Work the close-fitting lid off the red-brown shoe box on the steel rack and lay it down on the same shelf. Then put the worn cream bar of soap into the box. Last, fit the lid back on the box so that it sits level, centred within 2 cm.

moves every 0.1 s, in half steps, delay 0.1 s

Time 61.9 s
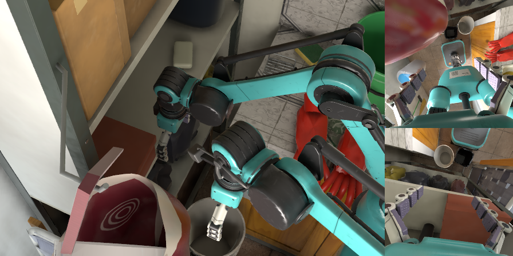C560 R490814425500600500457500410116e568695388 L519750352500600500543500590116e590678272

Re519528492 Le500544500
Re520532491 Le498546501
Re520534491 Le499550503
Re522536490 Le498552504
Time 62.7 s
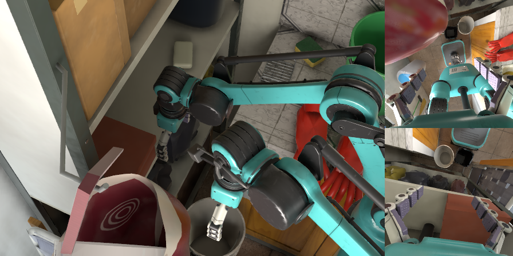C560 R490814425500600500457500410116e575706385 L519750351500600500543500590116e590694272

Re519542492 Le493552507
Re518542490 Le492552510
Re518544490 Le491552511
Re516544491 Le491552511
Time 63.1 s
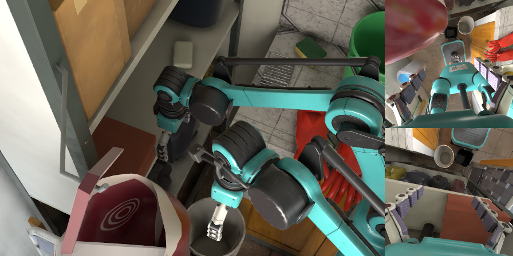C560 R490814425500600500457500410116e579712383 L519750351500600500543500590116e589703273

Re516546491 Le489552512
Re514546493 Le487552513
Re514548493 Le487552513
Re513548494 Le487552516
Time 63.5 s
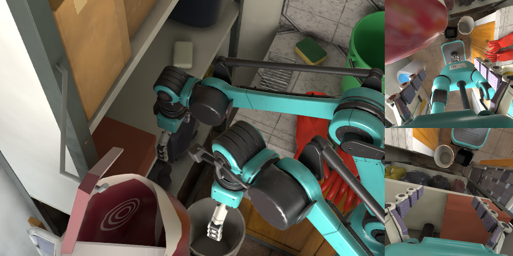C560 R490814425500600500457500410116e581718382 L519750351500600500543500590116e588709274

Re513548494 Le485552517
Re511548495 Le484552519
Re511550495 Le484552519
Re509550496 Le482552520
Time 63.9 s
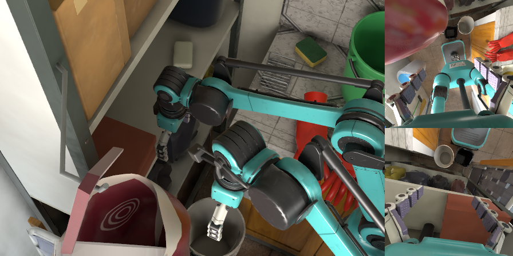C560 R490814425500600500457500410116e584727381 L519750351500600500543500590116e586720277

Re508550497 Le481552522
Re508550497 L502500499e480552524
Re505550497 Le480550524
R503500498e503544498 Le480544521
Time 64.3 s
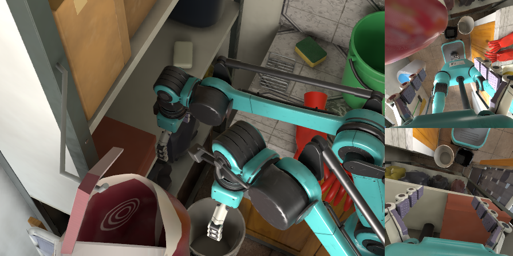C560 R490814425500600500457500410116e585733380 L519750351500600500543500590116e583726280

Re502538499 Le484538519
Re500530500 Le487530516
Re498526501 Le487526513
L502500496
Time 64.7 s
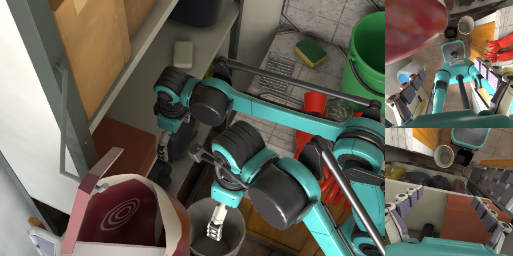C560 R490814425500600500457500410116e587740379 L519750352500600500543500590116e580734283

Re498518501 Le492518510
hold
hold
hold
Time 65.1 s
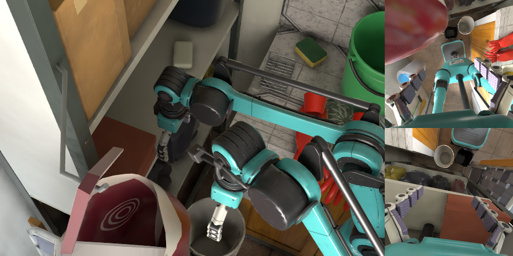C560 R490814425500600500457500410116e587742379 L519750351500600500543500590116e579736284

hold
R502500499496506501495 L501506509497504507494
R503502501488514501485 L499516520495510513483
R505504504481522501500 L495528535491518523500
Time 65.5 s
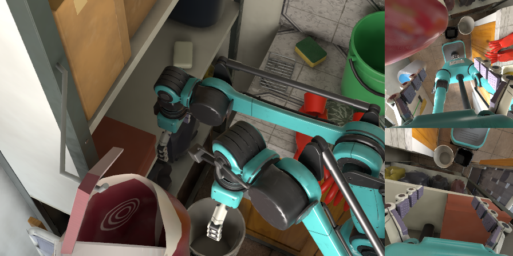C560 R490815425500600498455498411113e586743380 L519751352497600499544502590101e579736284

R506504505476530500478 L493538546489522530486
R509506506471534500500 L491544554488526535500
R508506504470536501490 L491546557487528538486
R509506506470538501500 L489546558487528538500
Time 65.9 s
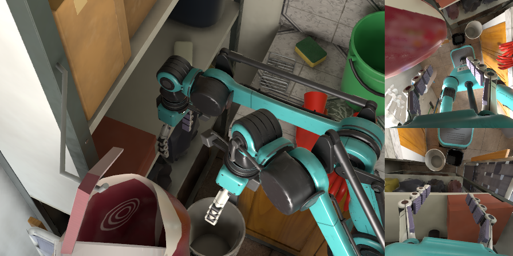C560 R491816426498599483440485422081e585744383 L517758361479598493554518582076e580736282

R508506504470538501489 L489546558487528538487
R508506504470538501500 L489546558487528538500
R506506505470538501490 L489546558487528538488
R506504505468538503500 L488546557489528537500
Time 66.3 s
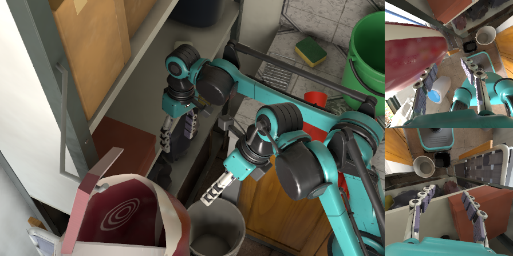C560 R492818427492594467425472440060e585745387 L515766371457590491561536571052e580736282

R506504505467536501490 L487546555488528535494
R508504504468536500500 L483550553486528536500
R506506505468536500490 L479552551486528536500
R506506505470538501500 L472556548487528538500
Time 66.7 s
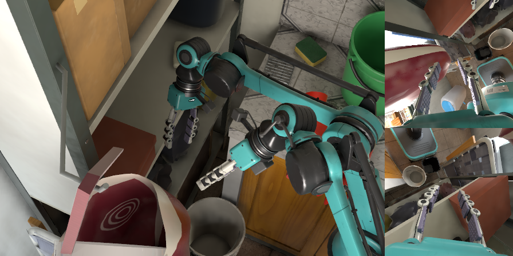C560 R493819428484588455416464460047e585746390 L512774379440580492562552559046e580736282

R506506505470538501490 L469558543487528538500
R505504504470538501500 L465560541487530538500
R502504503468538500495 L462562540487530538500
R501506504468538500500 L461562539486528536500
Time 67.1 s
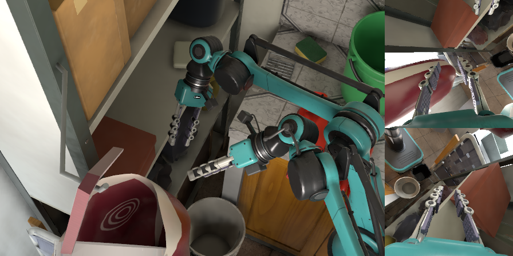C560 R493820430471577444410458490025e587746394 L506785388422562498556571543046e579736285

R499506503470536501500 L462562540486528536500
R498508504470536501500 L462562540486528536500
R496508501470536501500 L464562539487528538500
R493508500468538503500 L463562538487528538500
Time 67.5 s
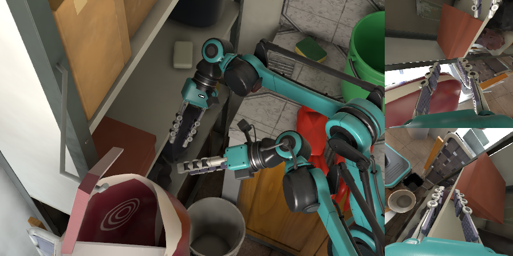C560 R493822431458567438410458516025e588747396 L499796395411545507545585528046e578736292

R491508501468538503500 L461562539486528536500
R491508501468538500500 L461562539486528536500
R489508502468538500500 L462562540486528536500
R490508500468538500500 L463562542486530536500
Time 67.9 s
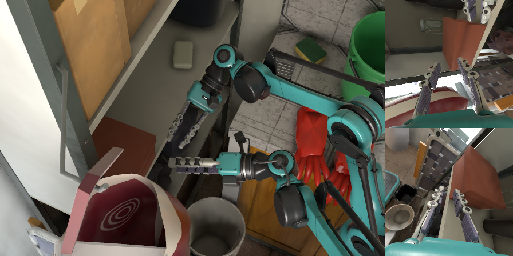C560 R491824431446556438416462539025e589747397 L493805401406528517531594517046e575737300

R491508501470538501500 L464562539486528536500
R491508501470536501500 L466562538486528536500
R489510502470536501500 L469558536487526533500
R489510502470538501500 L473548528489522527500
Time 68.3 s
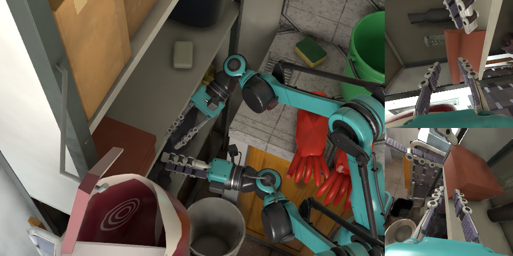C560 R489826432431544443429472565025e590747398 L487817409406507533509599504046e568744320

R489510502470538501500 L480534521492516520500
R491508501470538501500 L488518511495510511500
R492508503470538501500 L496508505
R492508503470536501500 L497502499498502501500
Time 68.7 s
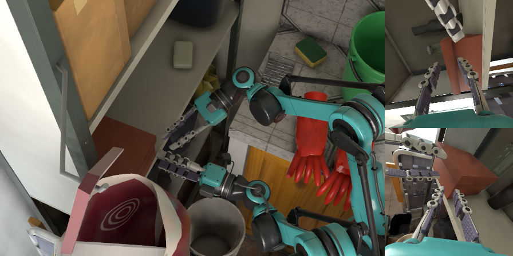C560 R487828433419534452445485582025e590747399 L484822413408500539500600500046e564749328

R492508503471534500500
R494506502476528500500
R496504501481522501500
hold
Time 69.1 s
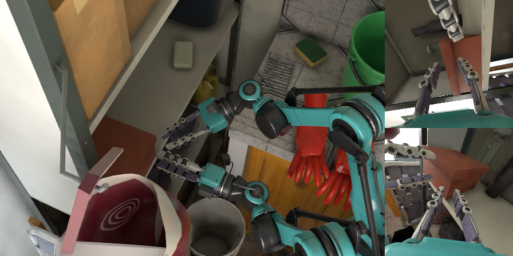C560 R486830434412528461459497591025e590747399 L483822413408500540500600499046e564749328

R499500498496508501500
R501498497
hold
R502496496500500500500
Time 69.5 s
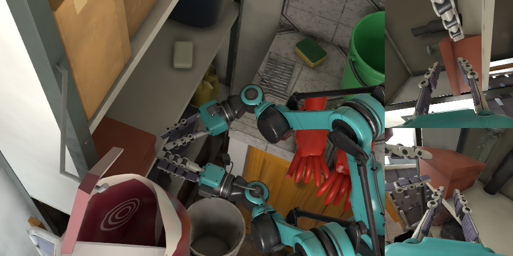C560 R486830434410526465463500593025e590747398 L483822413408500540500600499046e564749328

R501496497
R501496497
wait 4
R502494496 L502496496
R501494494 L504494495
hold
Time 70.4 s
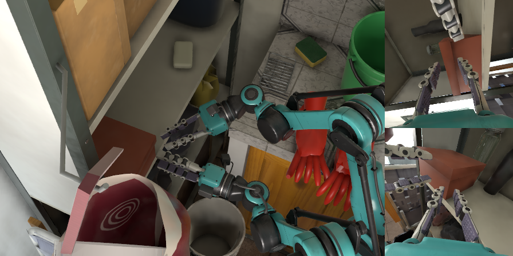C560 R486830434410526464463500593025e590747398 L483822413408500540500600499046e564749328

R501494494
hold
L501496497
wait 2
R492496491 L490496500
R475496485 L477496506
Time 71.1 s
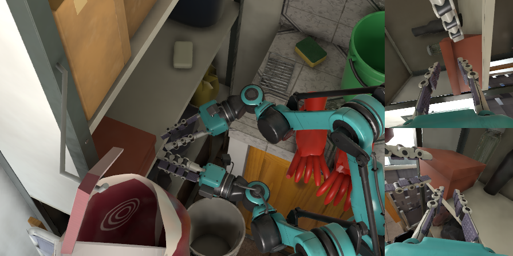C560 R486830433410526464463500593025e590747398 L484822412408500540500600499046e564749328

R465496480 L468496510
R465496480 L466496511
R473496485 L470496509
R479496487 L476496507
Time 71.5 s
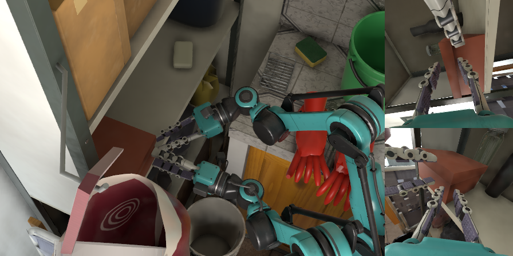C560 R481830431410526464463500593025e588747397 L479822414408501540500600499046e561750328

R487496492 L483496504
hold
hold
hold
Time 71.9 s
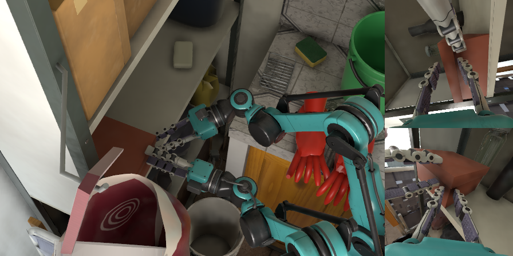C560 R478830430410526464463500593025e587748397 L476822416408500540500600499046e560750329

L502496496500500500479
hold
hold
hold
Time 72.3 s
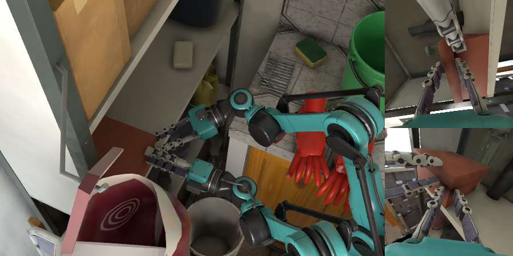C560 R478830430410526464463500593025e587748397 L476822415408501540500600499031e561750329

hold
hold
L501496497500500500493
L501496497500500500504
hold
